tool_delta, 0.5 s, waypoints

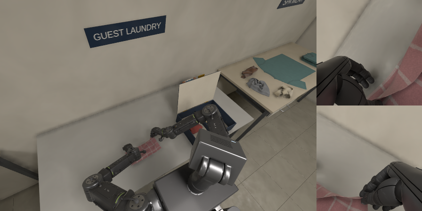R 1 1022 532, -34 93 -12, -63 -13 76, 0, tips 11 36 105, 19 42 105, 3 43 107, -11 39 102, -23 40 92. L -172 1096 437, -19 98 -3, 46 6 -89, 31, tips 13 -18 105, 18 -61 105, 3 -61 105, -10 -62 102, -24 -62 92. Base. Camera 1116, 4 77 64, 100 -5 0

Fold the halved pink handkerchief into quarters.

R500500500t503514495i498493497m501494497r500500500l500500500 L496505497498509500483t500492500i500511500m500509500r500509500l501510500 B500500500
